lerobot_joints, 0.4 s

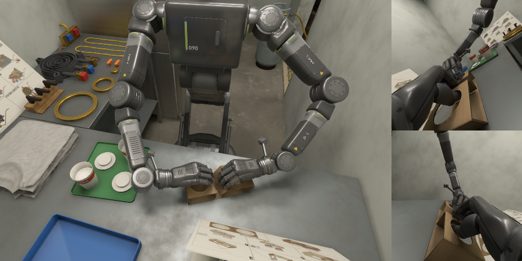R joints 59 8 -71 37 139 -79 -106, 471 58 56, -21 61 -77, -28 72 64, 16, tips 16 32 125, 21 62 125, 4 63 125, -13 63 122, -28 65 109. L joints 45 51 -77 84 -4 37 56, 457 119 44, 25 -66 -70, -24 66 -71, 0, tips 15 -40 123, 19 -52 125, 4 -52 125, -12 -53 122, -29 -55 109. Torso joints 341. Base. Camera 851 85 763, -64 -10 -76, -15 99 0
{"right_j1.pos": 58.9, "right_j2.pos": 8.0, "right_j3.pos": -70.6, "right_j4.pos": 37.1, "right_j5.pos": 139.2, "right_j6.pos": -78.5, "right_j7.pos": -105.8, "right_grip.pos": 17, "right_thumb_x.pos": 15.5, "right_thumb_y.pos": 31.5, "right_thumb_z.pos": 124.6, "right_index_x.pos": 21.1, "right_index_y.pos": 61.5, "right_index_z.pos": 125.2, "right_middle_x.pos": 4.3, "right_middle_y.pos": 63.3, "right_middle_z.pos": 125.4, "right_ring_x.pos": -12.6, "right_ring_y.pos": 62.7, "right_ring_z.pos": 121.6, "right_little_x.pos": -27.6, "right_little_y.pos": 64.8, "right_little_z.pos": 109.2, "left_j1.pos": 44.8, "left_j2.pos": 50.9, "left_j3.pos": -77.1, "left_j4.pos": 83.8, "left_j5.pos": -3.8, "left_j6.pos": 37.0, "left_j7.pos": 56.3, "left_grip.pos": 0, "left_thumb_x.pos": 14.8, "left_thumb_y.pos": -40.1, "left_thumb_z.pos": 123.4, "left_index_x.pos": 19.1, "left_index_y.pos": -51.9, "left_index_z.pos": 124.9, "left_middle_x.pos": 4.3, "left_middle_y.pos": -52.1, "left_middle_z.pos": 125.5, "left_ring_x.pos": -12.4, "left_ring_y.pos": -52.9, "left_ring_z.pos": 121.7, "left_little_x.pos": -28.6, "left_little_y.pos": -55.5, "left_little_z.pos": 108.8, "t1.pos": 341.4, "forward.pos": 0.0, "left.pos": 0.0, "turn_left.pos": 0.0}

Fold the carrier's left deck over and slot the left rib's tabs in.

{"right_j1.pos": 58.4, "right_j2.pos": 6.9, "right_j3.pos": -71.6, "right_j4.pos": 34.9, "right_j5.pos": 137.9, "right_j6.pos": -78.1, "right_j7.pos": -106.3, "right_grip.pos": 1, "right_thumb_x.pos": 15.3, "right_thumb_y.pos": 31.4, "right_thumb_z.pos": 124.6, "right_index_x.pos": 20.6, "right_index_y.pos": 60.2, "right_index_z.pos": 124.6, "right_middle_x.pos": 4.6, "right_middle_y.pos": 50.8, "right_middle_z.pos": 123.4, "right_ring_x.pos": -12.6, "right_ring_y.pos": 63.0, "right_ring_z.pos": 121.7, "right_little_x.pos": -27.6, "right_little_y.pos": 64.6, "right_little_z.pos": 109.1, "left_j1.pos": 45.2, "left_j2.pos": 51.4, "left_j3.pos": -77.1, "left_j4.pos": 84.6, "left_j5.pos": -3.7, "left_j6.pos": 36.5, "left_j7.pos": 57.0, "left_grip.pos": 0, "left_thumb_x.pos": 19.4, "left_thumb_y.pos": -70.2, "left_thumb_z.pos": 107.1, "left_index_x.pos": 19.7, "left_index_y.pos": -33.7, "left_index_z.pos": 116.2, "left_middle_x.pos": 4.6, "left_middle_y.pos": -42.0, "left_middle_z.pos": 119.6, "left_ring_x.pos": -11.5, "left_ring_y.pos": -47.2, "left_ring_z.pos": 119.0, "left_little_x.pos": -28.0, "left_little_y.pos": -53.7, "left_little_z.pos": 108.3, "t1.pos": 340.7, "forward.pos": 0.0, "left.pos": 0.0, "turn_left.pos": 0.0}
